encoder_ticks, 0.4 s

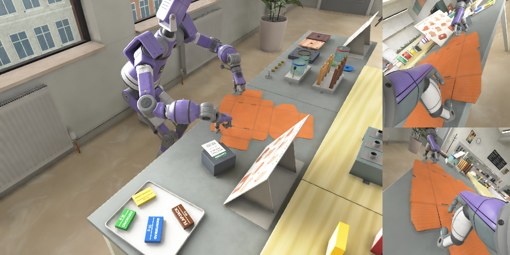R joints 74 49 -41 85 92 -63 -50, 563 -215 21, 5 11 -99, 43 89 12, 26, tips 16 18 106, 16 75 107, 6 44 74, -10 40 66. L joints 64 56 -44 114 62 -51 -3, 502 157 22, 9 -8 -99, -69 72 -12, 26, tips 16 -19 107, 16 -75 107, 6 -44 74, -10 -40 66. Torso joints 324. Base. Camera 969 -1257 925, -39 68 -62, 88 48 -3
2888,2607,1581,3012,3093,1335,1479,26,16,18,106,16,75,107,6,44,74,-10,40,66,2772,2685,1552,3345,2756,1469,2014,26,16,-19,107,16,-75,107,6,-44,74,-10,-40,66,324,0,0,2048

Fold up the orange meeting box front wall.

2875,2582,1575,2977,3084,1352,1450,27,16,18,106,16,75,107,6,44,74,-11,40,66,2757,2657,1537,3306,2735,1495,1994,26,16,-19,106,16,-75,107,6,-43,74,-10,-40,66,324,0,0,2048
